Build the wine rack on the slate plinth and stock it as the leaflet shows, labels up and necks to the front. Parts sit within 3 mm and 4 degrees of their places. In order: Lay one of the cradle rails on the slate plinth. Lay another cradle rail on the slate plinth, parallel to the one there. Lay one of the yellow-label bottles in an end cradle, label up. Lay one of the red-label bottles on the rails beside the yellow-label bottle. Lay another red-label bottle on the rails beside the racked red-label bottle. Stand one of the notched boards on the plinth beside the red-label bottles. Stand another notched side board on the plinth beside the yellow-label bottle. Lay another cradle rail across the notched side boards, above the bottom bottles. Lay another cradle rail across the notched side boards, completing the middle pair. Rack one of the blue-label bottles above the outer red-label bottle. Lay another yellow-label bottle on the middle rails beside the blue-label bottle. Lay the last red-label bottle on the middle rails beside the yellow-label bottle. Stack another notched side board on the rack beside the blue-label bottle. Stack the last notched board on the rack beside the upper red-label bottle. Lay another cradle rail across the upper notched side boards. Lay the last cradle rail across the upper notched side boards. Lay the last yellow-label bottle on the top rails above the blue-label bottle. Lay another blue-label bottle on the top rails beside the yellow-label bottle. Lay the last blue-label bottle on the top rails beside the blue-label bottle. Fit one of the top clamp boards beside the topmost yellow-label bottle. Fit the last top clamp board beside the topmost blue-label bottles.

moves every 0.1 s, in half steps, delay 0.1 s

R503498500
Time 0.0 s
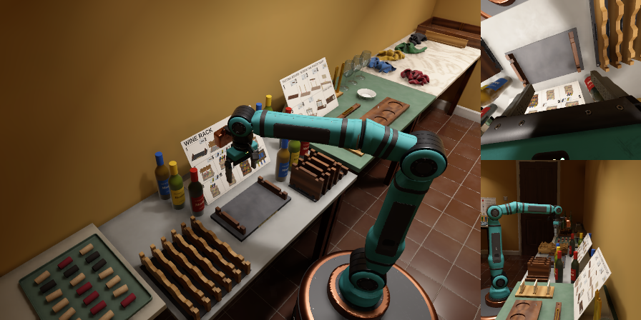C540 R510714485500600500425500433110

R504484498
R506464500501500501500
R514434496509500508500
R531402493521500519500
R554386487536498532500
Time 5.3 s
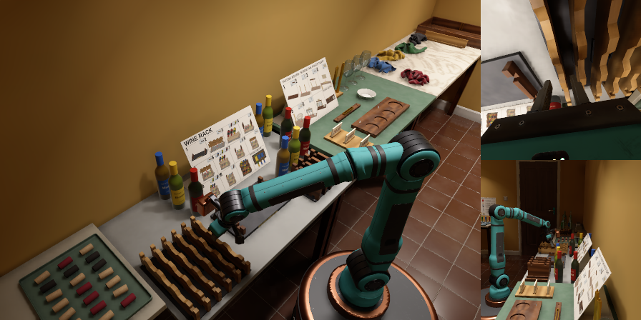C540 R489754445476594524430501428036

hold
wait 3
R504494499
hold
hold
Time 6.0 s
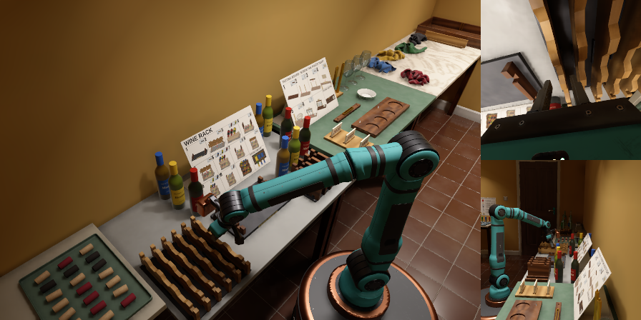C540 R489754445476594524430501428036

hold
hold
R503518500
R503540500
R501566501
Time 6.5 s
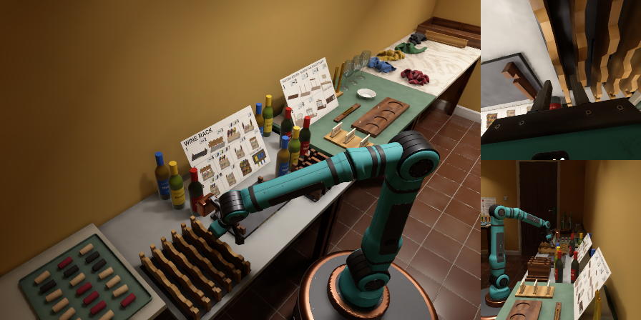C540 R489755445476594524430501428036

R501578501500500503500
R503568500
R503552500500500503464
hold
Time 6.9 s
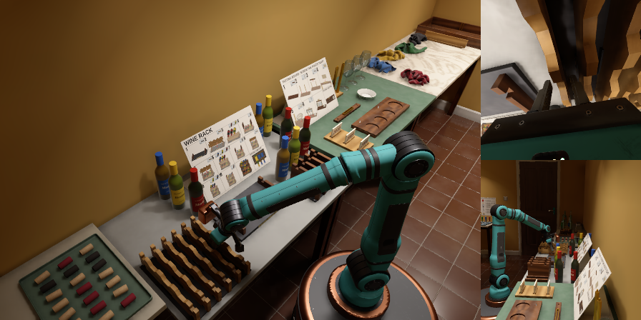C540 R489766445475594524430500428032

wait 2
R501506499
R501486499
R503458500
R504416501
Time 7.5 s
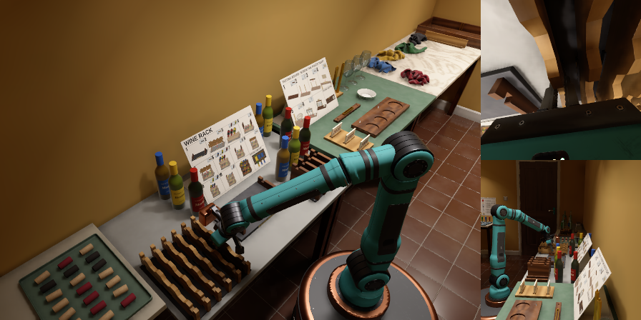C540 R489767445475594524430500428014

R513374504500506500500
R529348516500522500500
R549338533500544500500
R564348557501564499500
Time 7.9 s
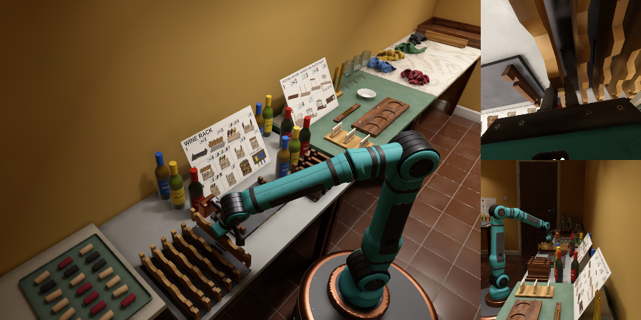C540 R490754446475594525429500430014

R572364579501580498500
R568398603501588498500
R561430620501592498500
R552460633501594498500
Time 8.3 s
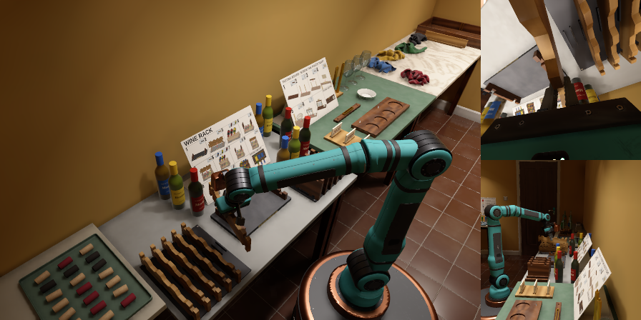C540 R499733455486594531409500459014

R544482640501594498500
R540500644500594498500
R538514645502594500500
R536540644502594500500
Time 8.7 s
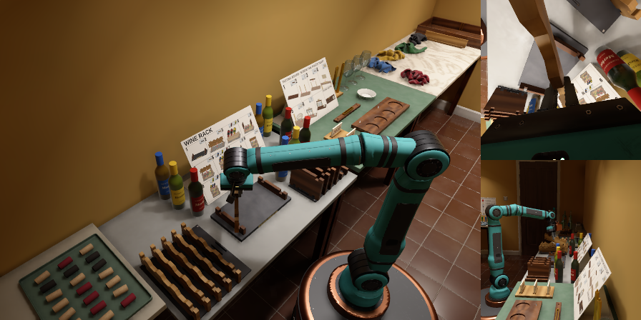C540 R506729475502594534400500505014

R534570638502592500500
R530600627502582499500
R526616609502570499500
R519610581502552499500
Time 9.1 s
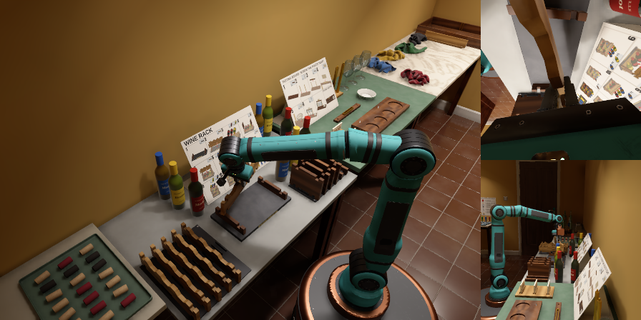C540 R511737495517594529413500550014

R514590556502536499500
R510558531
hold
R503510506
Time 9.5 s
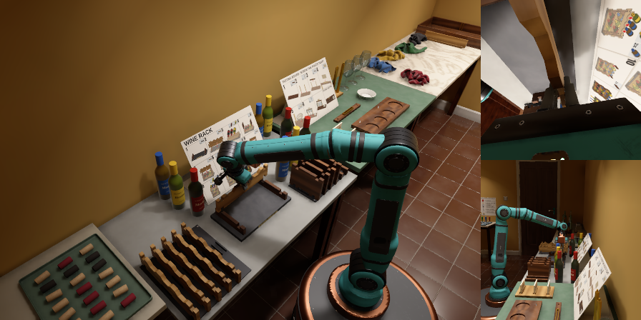C540 R513752506524594525427500568014

hold
hold
hold
R501504501
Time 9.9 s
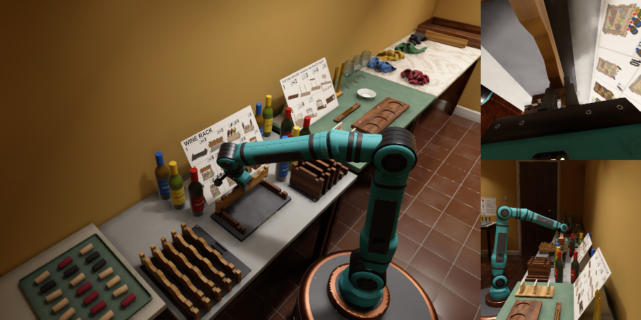C540 R513754507524594525428500569014

R501512501501500501500
R501520501
R503526500
R501530499
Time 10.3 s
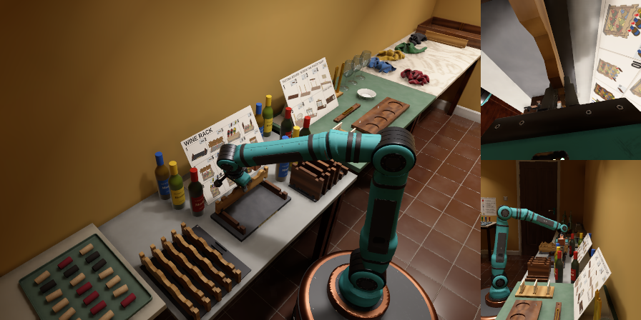C540 R513756507524594525428500569014

R501534499
R501534499
R501534499
R500526500499500501500
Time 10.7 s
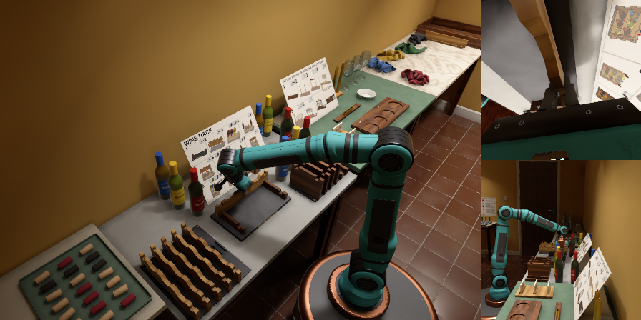C540 R513761507524594526428499569014

hold
hold
hold
R503496500500500500500
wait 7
R503498500500500500512
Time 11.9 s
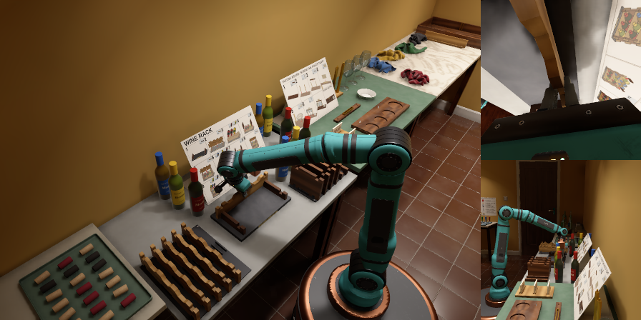C540 R513763507524594525428500569014

hold
hold
hold
R501494499
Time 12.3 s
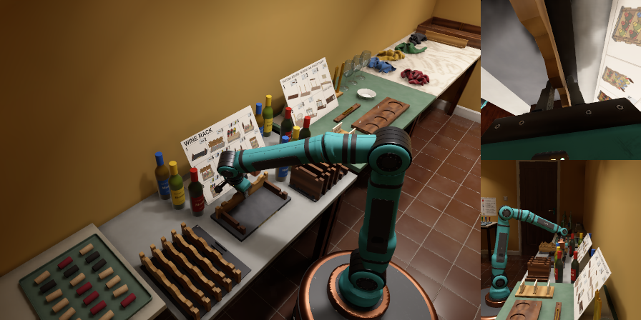C540 R513763507524594525428500569026

R500478500
R499458499500498503500
R495432489500490503500
R485414473500480503500
R469398447501460501500
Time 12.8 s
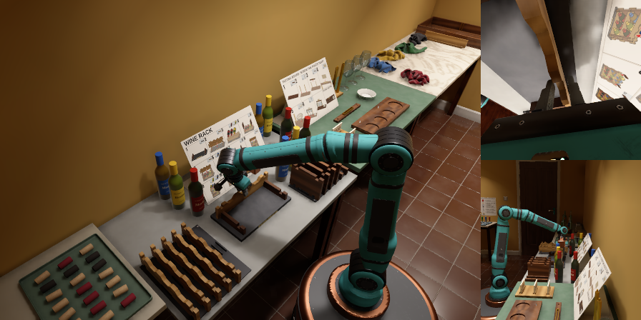C540 R512757506523594525427499568026

R454388423503442503500
R443386402503426503500
R437390386502418503510
R431402376502410503500
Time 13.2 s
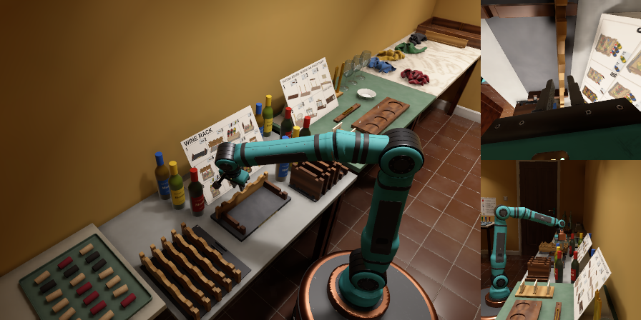C540 R507744497516594531413498549026

R430418365502406504500
R430444356501402502500
R434472347498402500500
R440504343498402500500
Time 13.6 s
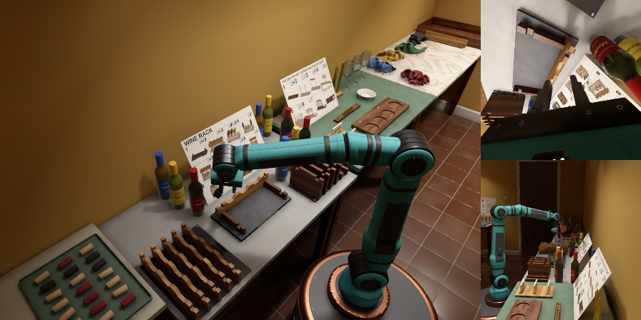C540 R496731479499594535400497505036

R444534341498406498500
R449562347500410498500
R453584356501418498500
R461602376501430498500
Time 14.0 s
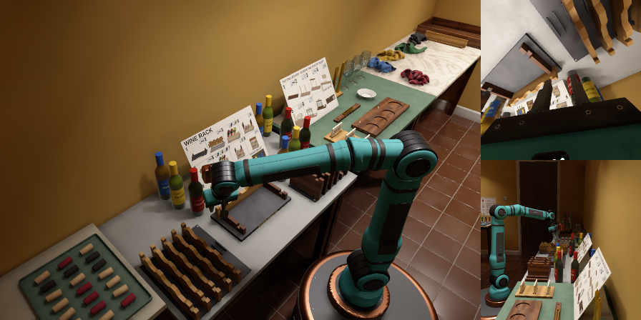C540 R486735453483594531412499453036

R469608400500446500500
R480600433498464499500
R490580460497478500500
R497550480
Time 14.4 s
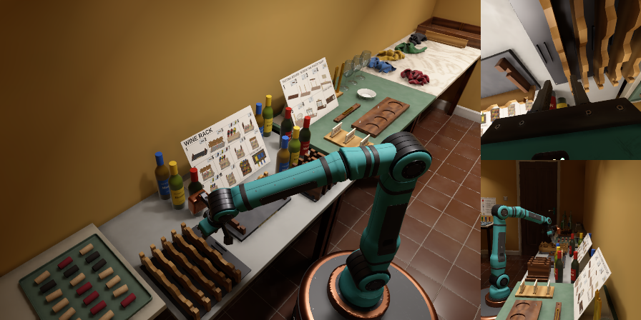C540 R481748439476594526427501431036

R501526493499496501500
hold
hold
hold
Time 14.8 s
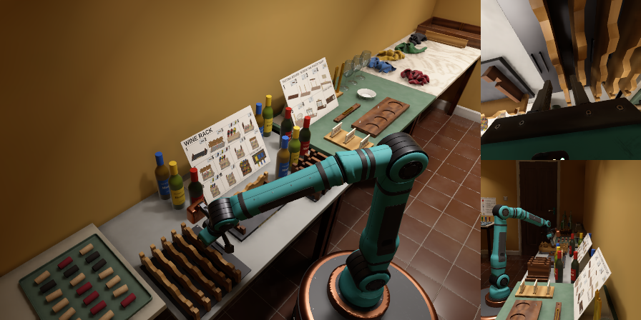C540 R481754437475594524430500428036

hold
R501520499
R503540500
R503566500
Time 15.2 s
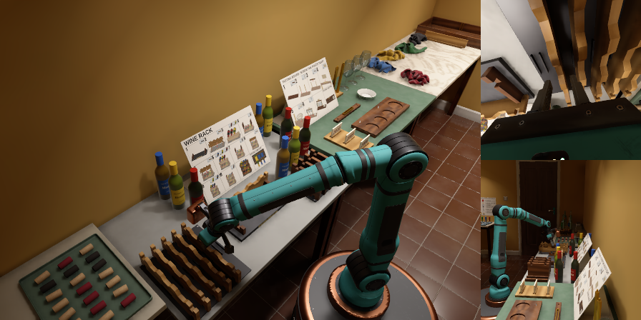C540 R481756437475594524430500428036

R503576500
R503568500500500500500
R503550500500500500464
R503530500
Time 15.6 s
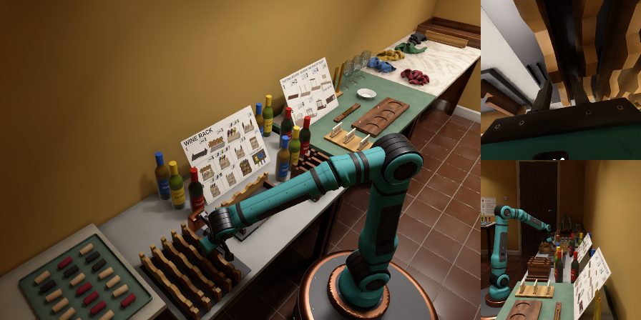C540 R481766437475594524430500428036

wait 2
R503502500
R503486500
R503462500
R503428500
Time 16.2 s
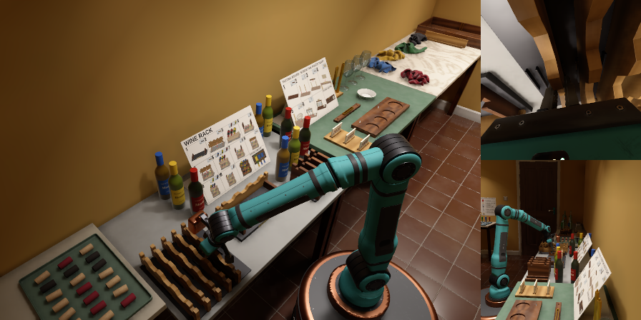C540 R481768437475594524430500428013

R506400503500502500500
R520394514500514500500
R536404532500530500500
R559414554500550500500
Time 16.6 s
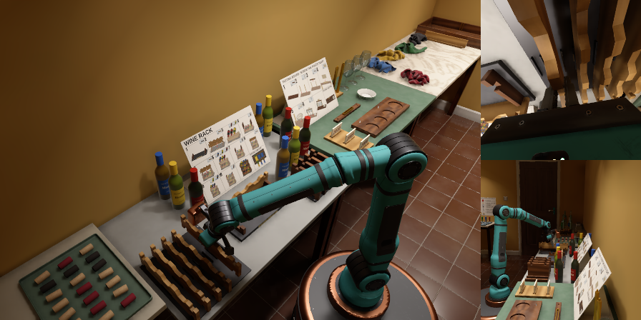C540 R482755438476594525428500430013

R576422571501566499500
R589424584501578498500
R597426589501584498500
R601428590501586498500
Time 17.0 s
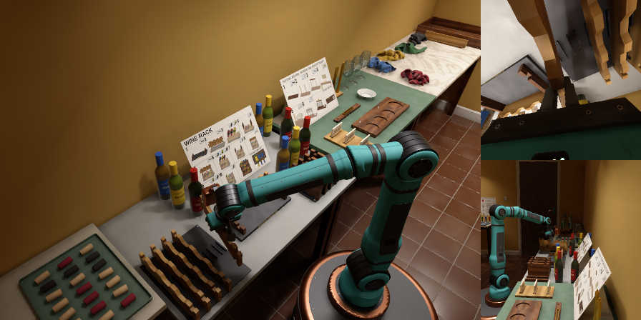C540 R492744448485594531410500456013

R603432591501586498500
R605436591502588499500
R604444591502588498500
R604462593502588498500
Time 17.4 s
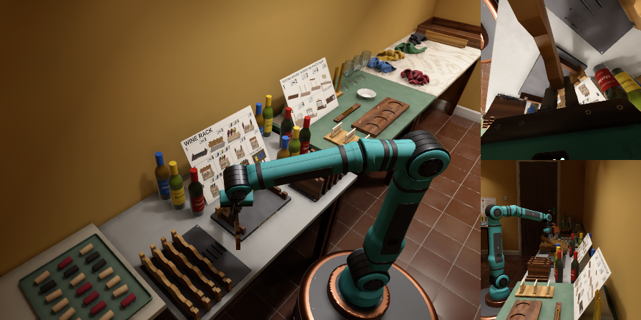C540 R507735461500594534400500499013

R601488597500586498500
R595530598500582498500
R587568598502578499500
R577598590502568499500
